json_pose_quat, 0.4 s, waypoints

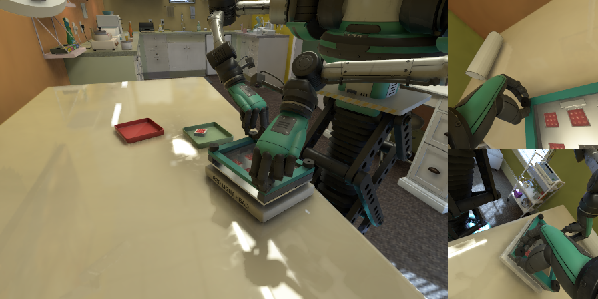R 351 -97 94, 0 1 -100, -21 98 0, 16, tips 15 30 124, 24 63 125, 6 60 124, -9 41 57, -21 41 52. L 478 93 93, 0 -1 -100, -95 -32 0, 16, tips 13 -31 123, 23 -62 124, 6 -61 123, -10 -42 56, -22 -42 51. Base. Camera 780 372 380, -51 -72 -47, -82 58 1
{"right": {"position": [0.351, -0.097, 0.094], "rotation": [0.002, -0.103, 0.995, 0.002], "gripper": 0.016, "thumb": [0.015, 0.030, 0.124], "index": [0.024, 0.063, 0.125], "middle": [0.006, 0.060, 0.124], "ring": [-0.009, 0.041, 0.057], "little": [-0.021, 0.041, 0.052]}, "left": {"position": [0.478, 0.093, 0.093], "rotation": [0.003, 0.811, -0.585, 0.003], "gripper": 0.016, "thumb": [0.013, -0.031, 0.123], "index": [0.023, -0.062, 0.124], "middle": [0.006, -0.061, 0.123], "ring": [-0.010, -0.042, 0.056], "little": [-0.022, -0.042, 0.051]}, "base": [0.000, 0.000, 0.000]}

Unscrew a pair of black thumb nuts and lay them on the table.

{"right": {"position": [0.352, -0.098, 0.093], "rotation": [0.002, -0.178, 0.984, 0.003], "gripper": 0.002, "thumb": [0.016, 0.046, 0.119], "index": [0.022, 0.054, 0.122], "middle": [0.006, 0.055, 0.122], "ring": [-0.010, 0.042, 0.056], "little": [-0.021, 0.041, 0.051]}, "left": {"position": [0.482, 0.093, 0.093], "rotation": [0.004, 0.853, -0.522, 0.002], "gripper": 0.001, "thumb": [0.019, -0.054, 0.115], "index": [0.022, -0.054, 0.122], "middle": [0.005, -0.056, 0.121]}}
